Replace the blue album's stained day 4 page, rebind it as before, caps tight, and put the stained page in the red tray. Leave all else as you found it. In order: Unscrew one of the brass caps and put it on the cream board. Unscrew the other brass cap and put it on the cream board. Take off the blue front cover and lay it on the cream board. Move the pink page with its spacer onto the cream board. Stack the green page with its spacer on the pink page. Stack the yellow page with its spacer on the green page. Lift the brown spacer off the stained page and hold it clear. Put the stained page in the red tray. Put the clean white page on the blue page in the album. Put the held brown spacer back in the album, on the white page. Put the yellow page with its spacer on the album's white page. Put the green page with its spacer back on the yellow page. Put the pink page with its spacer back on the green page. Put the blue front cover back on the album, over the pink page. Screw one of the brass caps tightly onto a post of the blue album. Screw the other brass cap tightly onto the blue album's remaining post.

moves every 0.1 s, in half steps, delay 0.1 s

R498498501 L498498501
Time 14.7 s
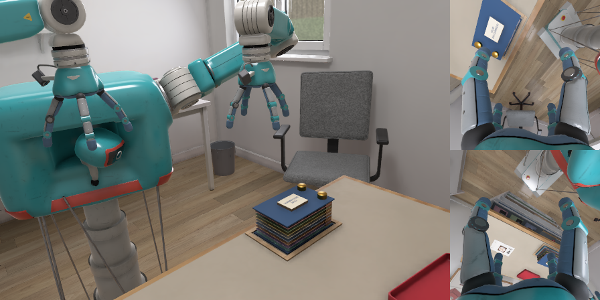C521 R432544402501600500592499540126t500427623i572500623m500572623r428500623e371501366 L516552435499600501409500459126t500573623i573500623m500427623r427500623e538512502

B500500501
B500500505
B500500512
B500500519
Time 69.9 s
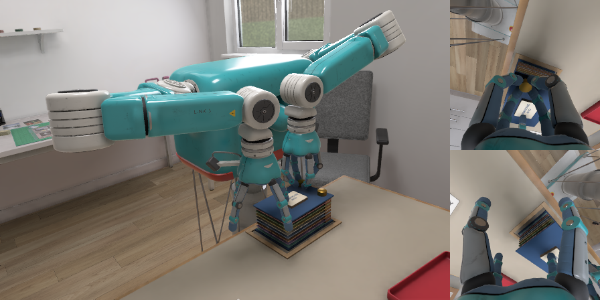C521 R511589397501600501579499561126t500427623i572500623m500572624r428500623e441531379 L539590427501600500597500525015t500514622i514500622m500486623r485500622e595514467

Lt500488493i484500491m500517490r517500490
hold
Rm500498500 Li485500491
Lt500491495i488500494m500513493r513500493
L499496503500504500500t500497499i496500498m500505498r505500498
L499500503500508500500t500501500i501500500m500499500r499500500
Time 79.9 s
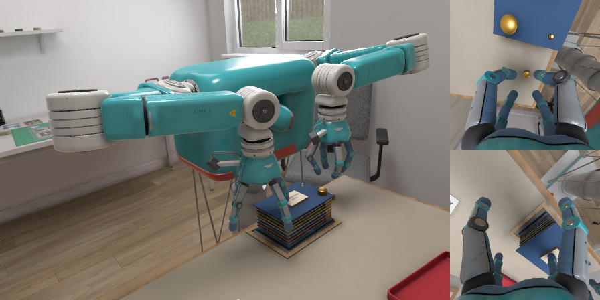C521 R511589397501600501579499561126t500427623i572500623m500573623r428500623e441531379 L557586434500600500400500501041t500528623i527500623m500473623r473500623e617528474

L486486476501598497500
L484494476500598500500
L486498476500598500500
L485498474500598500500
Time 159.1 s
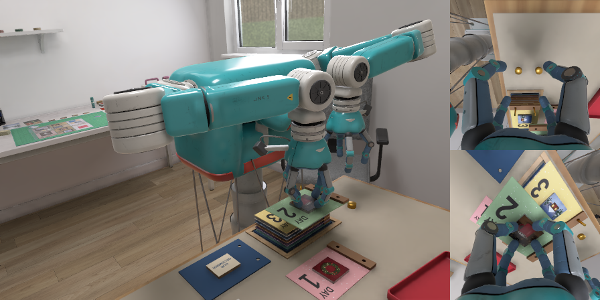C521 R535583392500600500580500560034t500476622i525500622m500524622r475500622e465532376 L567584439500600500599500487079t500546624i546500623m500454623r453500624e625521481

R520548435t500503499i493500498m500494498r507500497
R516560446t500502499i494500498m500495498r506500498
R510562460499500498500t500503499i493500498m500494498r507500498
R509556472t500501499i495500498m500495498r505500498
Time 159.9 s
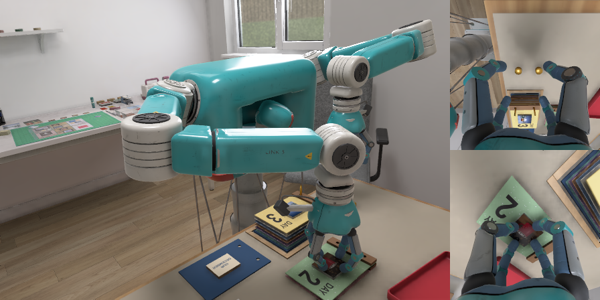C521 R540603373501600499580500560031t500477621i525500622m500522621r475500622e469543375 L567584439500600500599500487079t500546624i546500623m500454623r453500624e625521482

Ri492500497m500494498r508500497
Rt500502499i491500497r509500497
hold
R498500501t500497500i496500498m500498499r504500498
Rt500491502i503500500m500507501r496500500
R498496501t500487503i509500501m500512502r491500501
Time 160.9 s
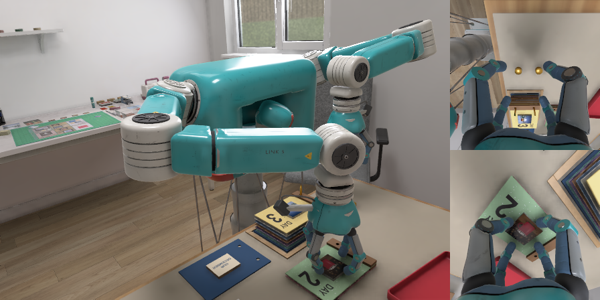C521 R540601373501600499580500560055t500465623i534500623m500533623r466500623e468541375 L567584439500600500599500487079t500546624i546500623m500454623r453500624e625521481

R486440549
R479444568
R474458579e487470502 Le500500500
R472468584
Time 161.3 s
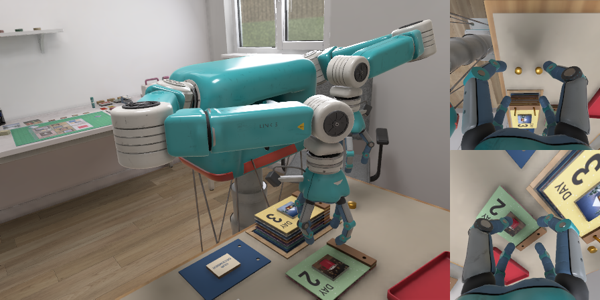C521 R538591383501600499580500560056t500465623i534500623m500535623r465500623e466537375 L567584439500600500599500487079t500546624i546500623m500454623r453500624e625521481

R471474587
R473480586501498502500
R475486578
R483500552
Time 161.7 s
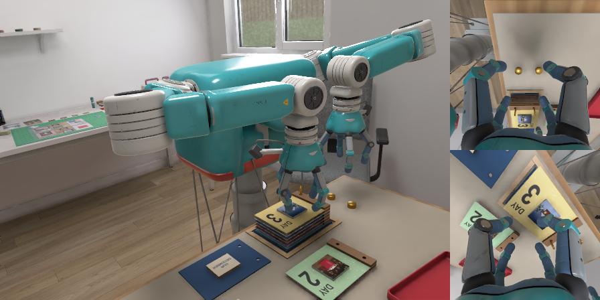C521 R532586402500600499579500561056t500465623i534500623m500535623r465500623e465532376 L567584439500600500599500487079t500546624i546500623m500454623r453500624e625521481

R491512527502500499500
R496512511
hold
hold
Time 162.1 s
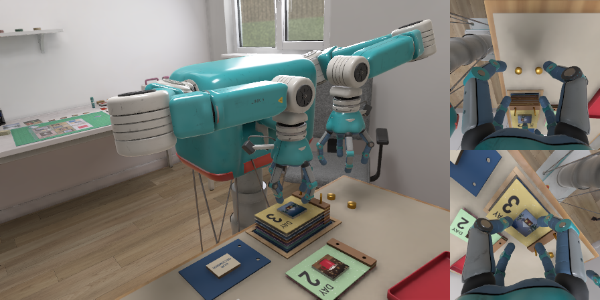C521 R529587409500600500579500561056t500465623i534500623m500535623r465500623e466533376 L567584439500600500599500487079t500546624i546500623m500454623r453500624e625521481

hold
hold
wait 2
R499506503
R500516504
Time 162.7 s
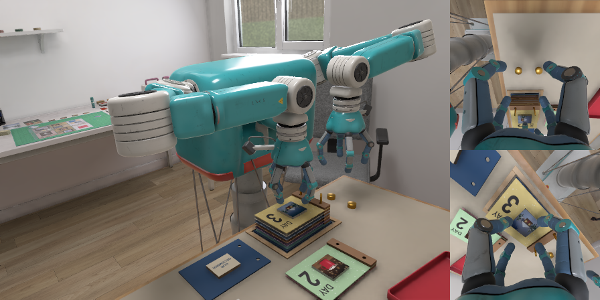C521 R529588409500600500579500561056t500465623i534500623m500535623r465500623e466533376 L567584439500600500599500487079t500546624i546500623m500454623r453500624e625521482

R500528504
R499536503
R499530503
R499516503
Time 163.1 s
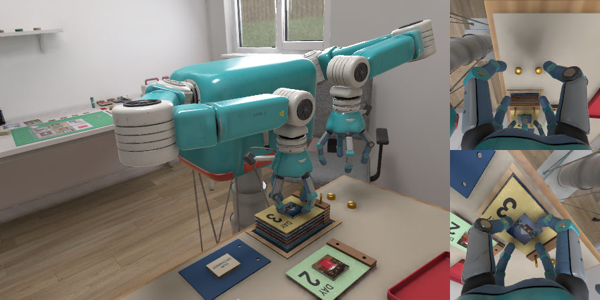C521 R529595410500600500579500561056t500465623i534500623m500535623r465500623e467537375 L567584439500600500599500487079t500546624i546500623m500454623r453500624e625521482

R498506501
hold
R498500501
hold
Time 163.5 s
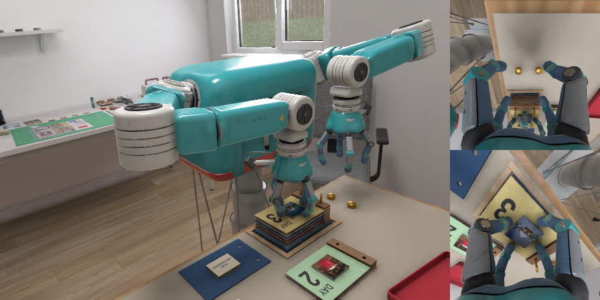C521 R530596410501600500579499561056t500465623i534500623m500535623r465500623e467538375 L567584439500600500599500487079t500546624i546500623m500454623r453500624e625521482

hold
R500496500t500504500i497500500m500496500r504500500
R500494500t500511500i489500500m500488500r512500500
R501494502t500511500i489500500
Rt500511500i489500500m500488500r512500500
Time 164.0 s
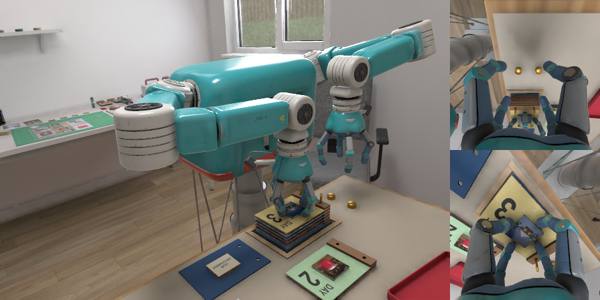C521 R530596410500600500579499561048t500469623i531500623m500531623r469500623e467538375 L567584439500600500599500487079t500546624i546500623m500454623r453500624e625521481

Rt500502499i498500499m500498499r502500499
Rt500505497i494500496m500493496r507500496
Ri493500496r507500496
Rt500508497i490500497m500490497r510500497
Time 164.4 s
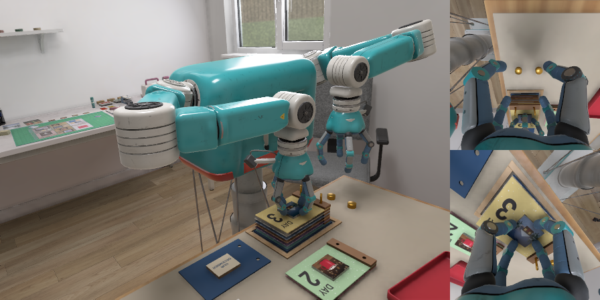C521 R530595410500600500579500561041t500473623i527500623m500527623r473500623e467538375 L567584439500600500599500487079t500546624i546500623m500454623r453500624e625521481

hold
R498498501t500506499i491500498m500491498r509500498
R501498502i490500497m500490497r510500497
R501498502t500506498i489500496m500489496r511500496
R500496500
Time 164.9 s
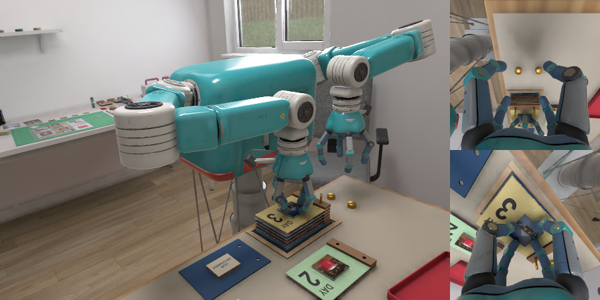C521 R530595410500600500579500561034t500477622i525500622m500524623r476500623e468537375 L567584439500600500599500487079t500546624i546500623m500454623r453500624e625521481

hold
hold
R497496499
R496496500
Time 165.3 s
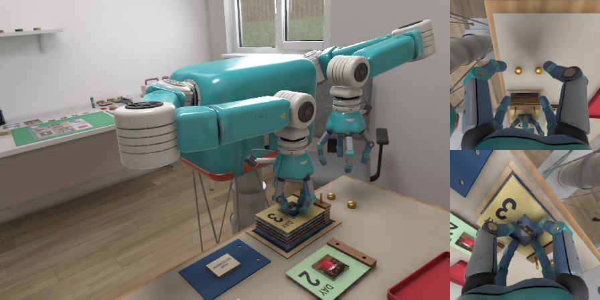C521 R530595410500600500579500561034t500477622i525500622m500524623r476500623e468537375 L567584439500600500599500487079t500546624i546500623m500454623r453500624e625521482

R497496504
hold
R500496504
R499494503
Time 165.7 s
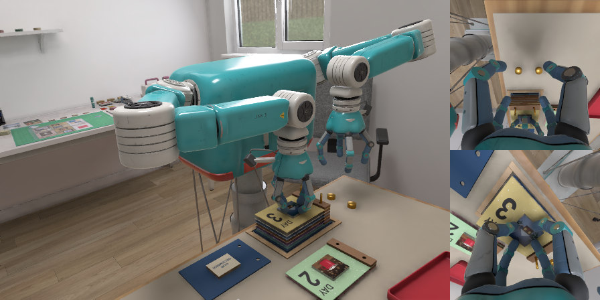C521 R530595410500600500579500561034t500477622i525500622m500524623r476500623e467537375 L567584439500600500599500487079t500546624i546500623m500454623r453500624e625521482

R500494500
R500490500
R498484501
R498478501
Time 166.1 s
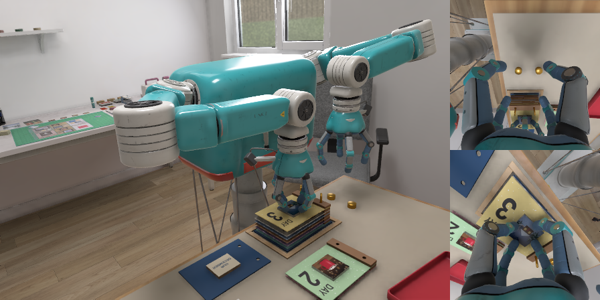C521 R530594410500600500579500561034t500477622i525500622m500524623r476500623e467537375 L567584439500600500599500487079t500546624i546500623m500454623r453500624e625521482

R499476503
R500478500
R498482501
R498488501
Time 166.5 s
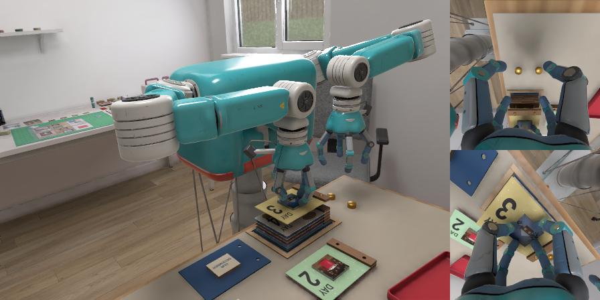C521 R530589410500600500579500561034t500477622i525500622m500524623r476500623e467534375 L567584439500600500599500487079t500546624i546500623m500454623r453500624e625521482

hold
hold
hold
R501498502
Re503494501
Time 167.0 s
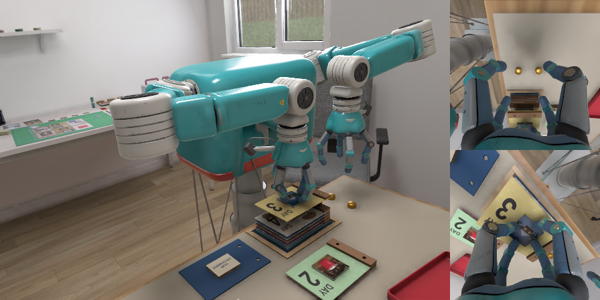C521 R530588410500600500579500561034t500477622i525500622m500524623r476500623e467534375 L567584439500600500599500487079t500546624i546500623m500454623r453500624e625521482

Le502506499
R500496500
R497496499
R497494499
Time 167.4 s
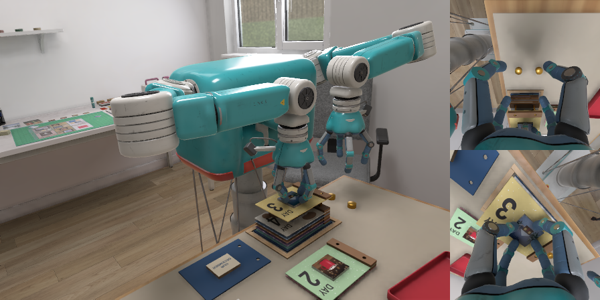C521 R530588410500600500579500561034t500477622i525500622m500524623r476500623e467533376 L567584439500600500599500487079t500546624i546500623m500454623r453500624e625521481

R496494502
R497496504
R498496505
hold
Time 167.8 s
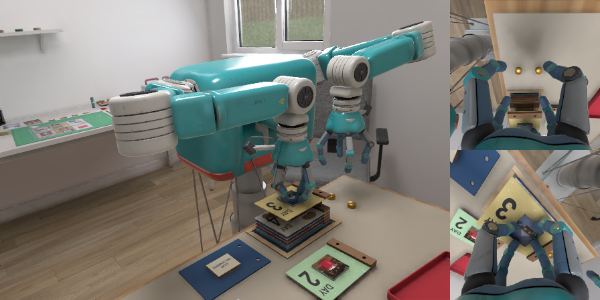C521 R530588410500600500579500561034t500477622i525500622m500524623r476500623e467533376 L567584439500600500599500487079t500546624i546500623m500454623r453500624e625521481

R501494502
R500492500
R500490500
R498488501
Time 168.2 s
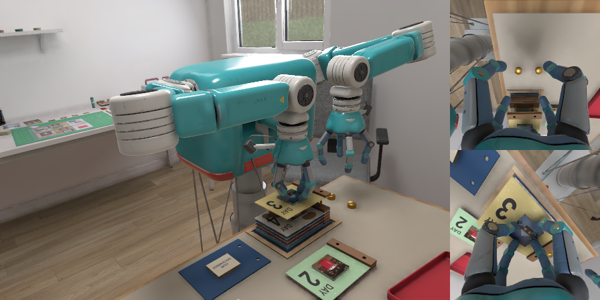C521 R530587410500600500579500561034t500477622i525500622m500524623r476500623e467532376 L567584439500600500599500487079t500546624i546500623m500454623r453500624e625521481

R498488501
R498488501
R498486501
R499486503
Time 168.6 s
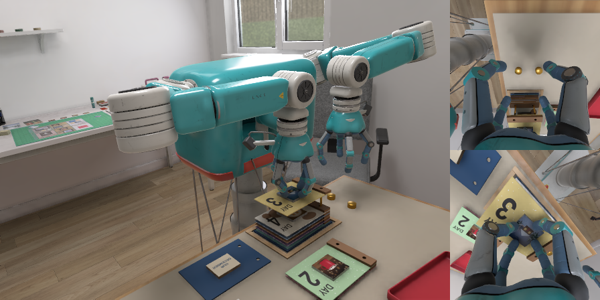C521 R530585410500600500579499561034t500477622i525500622m500524623r476500623e467531376 L567584439500600500599500487079t500546624i546500623m500454623r453500624e625521481

hold
hold
hold
R503498492
R504496480
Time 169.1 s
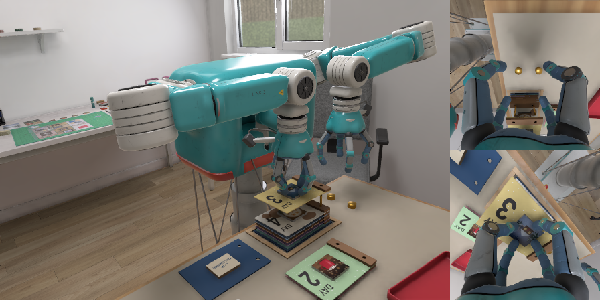C521 R530584410500600500579500561034t500477622i525500622m500524623r476500623e467531376 L567584439500600500599500487079t500546624i546500623m500454623r453500624e625521481

R509496463
R515496448
R521496432498500501500
R523496423
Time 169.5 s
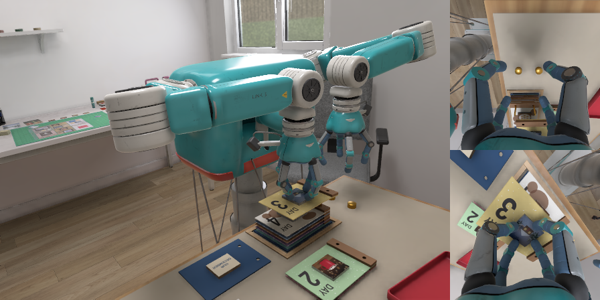C521 R532583402500600500579499561034t500477622i525500622m500524623r476500623e466531376 L567584439500600500599500487079t500546624i546500623m500454623r453500624e625521481

R523510423500502500500
R519528429
R518544436e508520498
R517554443
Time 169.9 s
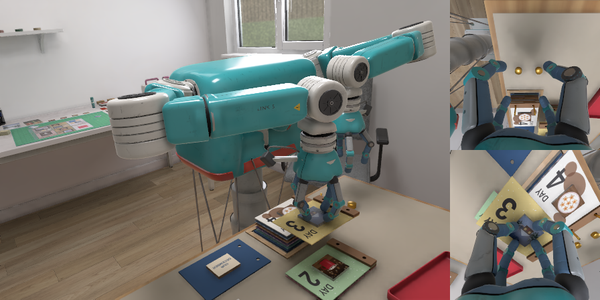C521 R537586385500600500580500560034t500477622i525500622m500524623r476500623e466534375 L567584439500600500599500487079t500546624i546500623m500454623r453500624e625521481

R514554456
R510548466
R505534482
R502522495
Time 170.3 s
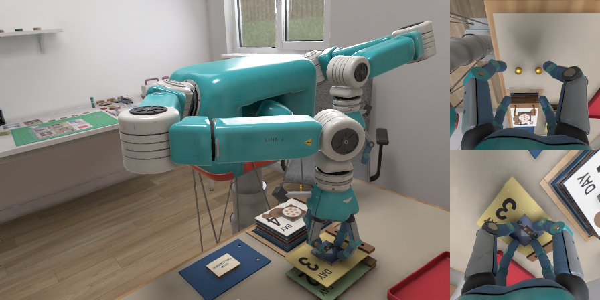C521 R540598374500600500580500560034t500477622i525500622m500524623r476500623e469540375 L567584439500600500599500487079t500546624i546500623m500454623r453500624e625521481

hold
R498500501
hold
R498498501498500501500
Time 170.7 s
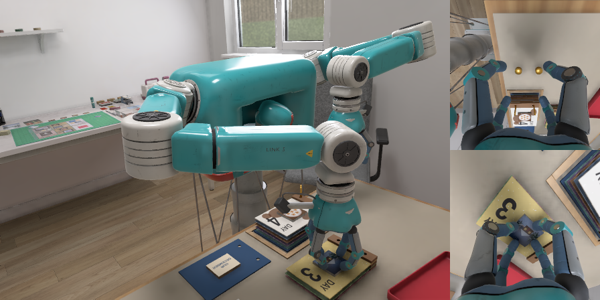C521 R541601373501600500580500560034t500477622i525500622m500524623r476500623e469542375 L567584439500600500599500487079t500546624i546500623m500454623r453500624e625521481

hold
Ri490500496m500490496 Lt500496500i496500500m500504500r504500500
R499500503t500499500i497500499m500497499r503500499 L498496501t500490500i495500500m500505500r510500500
Rt500486501i511500501m500512501r489500501 Lt500495500i495500500r505500500
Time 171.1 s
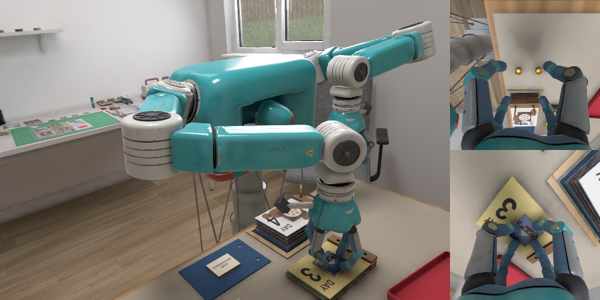C521 R540601373500600499580500560034t500477622i525500622m500524623r476500623e469542375 L567584439500600500599500487078t500546624i546500623m500454623r454500624e625521481

R498496501t500478501i521500501m500522501r479500501 Lt500495500i495500500m500505500r505500500
R496492502t500479500i523500500m500524500r477500500 L497496499t500497500i495500500m500505500r504500500
R492478502500498500500t500488500i515500500m500515500 L485496492i498500500m500502500r502500500
R482468504500492500500i506500500r493500500 L468498480t500493498i492500498m500508498r509500498
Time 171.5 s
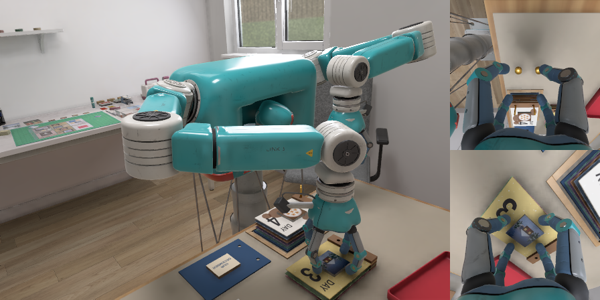C521 R540601373500600499580501560069t500458623i541500624m500540624r460500624e469542375 L567584439500600500599500487065t500538624i540500623m500460623r461500624e625521481

R451466508500476500500r498500500 L445500460t500500499i498500500m500502500r501500500
R419466512500462500500 L426500442t500501500
R401468512502456499500 L416502436
R398468513503454501500 L420504439r499500500
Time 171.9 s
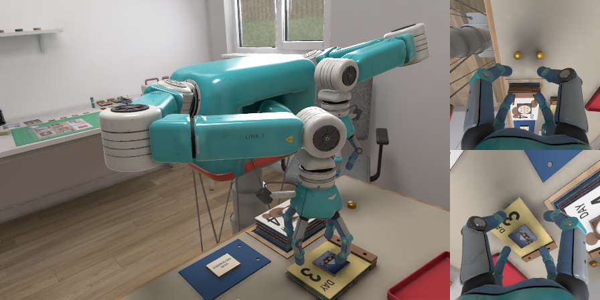C521 R530594375500600499569501573080t500453623i547500623m500547623r453500623e459538375 L556584430500600500599500487059t500536623i536500623m500464623r464500623e614522473

R399468515501452502500 L440510453
R399468515500452500500e401464534 L462514472
R400470514501452502500e404462541 L483508488
R407472514501456502500
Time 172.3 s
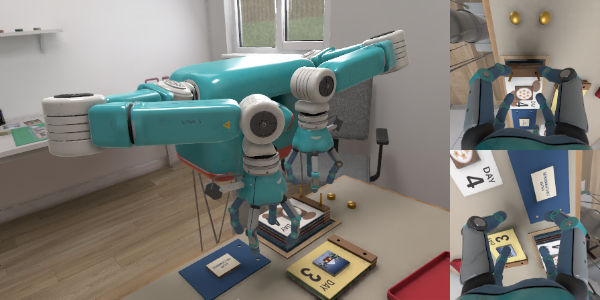C521 R508588378501600499539500592080t500453623i547500623m500547623r453500623e436531381 L543586420501600500599500487060t500537623i537500623m500463623r464500623e599525465

R432478510501468502500
R457486507502480499500
R479492503502490499500
R494496501501496502500
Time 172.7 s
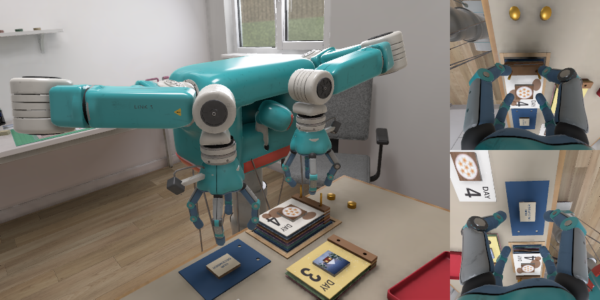C521 R493584381500600500515500599080t500453623i547500623m500547623r453500623e422526390 L542587420500600500599500487060t500537623i537500623m500463623r464500623e598525464

hold
hold
hold
hold
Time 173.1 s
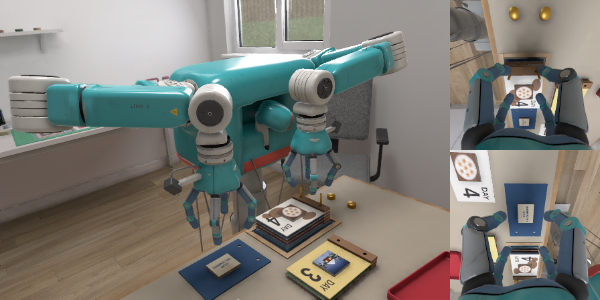C521 R492584381500600500513500599080t500453623i547500623m500547623r453500623e421525390 L542587420500600500599500487060t500537623i537500623m500463623r464500623e598525464

hold
L498508505500498500500t500495500i492500500m500509500r505500500
L497520508i490500500m500510500
L498538505t500495500i495500500m500505500r505500500
L498548501t500495500i495500500m500505500r505500500
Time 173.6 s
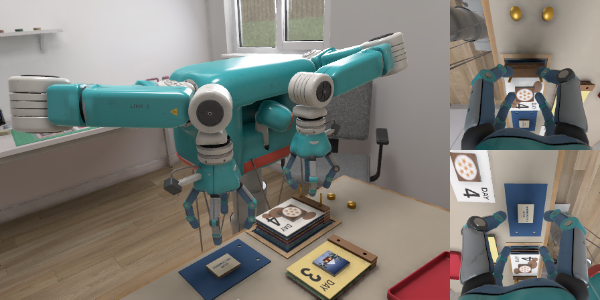C521 R492584381500600500513500599080t500453623i547500623m500547623r453500623e421525390 L542589420500600500599500488051t500533623i532500623m500469623r467500623e599526464

L500540500t500497500i499500500m500501500r503500500
L500522500t500496499i493500498m500508498r507500498
L499508503t500498500i498500500m500501500r503500500
L499500503t500495499i494500498m500507498r506500498
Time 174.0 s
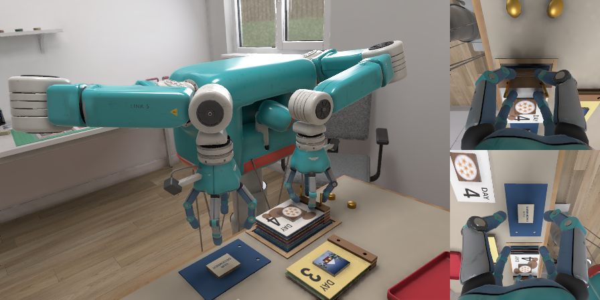C521 R492584381500600500513500599080t500453623i547500623m500547623r453500623e421525390 L542598420500600500599500488042t500529623i528500623m500473623r471500623e598531464

Lt500501500i501500500m500499500r499500500
Lt500500501i502500501m500498501r499500501
Lt500497500i498500501m500502501r502500501
Lt500488500i490500501m500511501r510500501
Lt500488500i488500500m500512500r512500500
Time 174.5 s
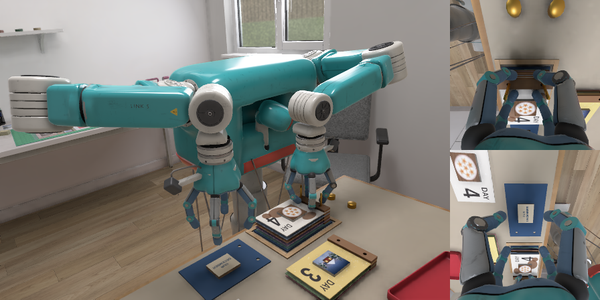C521 R492584381500600500513500599080t500453623i547500623m500547623r453500623e421525390 L542598421500600500599500488038t500526623i526500623m500475623r474500623e599531463

Lt500489500i489500500m500508500r512500500
Lt500498498i495500497m500506496r504500497
Lt500497496i492500495m500510494r507500495
Lm500509495
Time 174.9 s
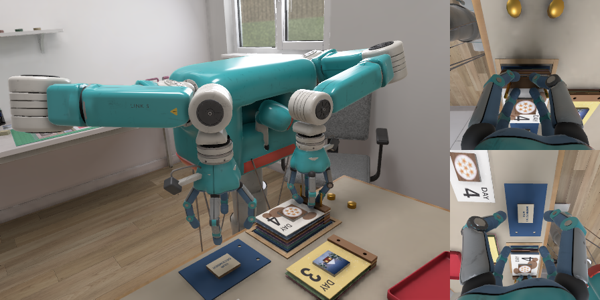C521 R492584381500600500513500599080t500453623i547500623m500547623r453500623e421525390 L542598421500600500599500488026t500519625i520500625m500480625r480500625e599531464

Li493500496m500507496
L498494501m500507496
L498482501
L500470500m500508497
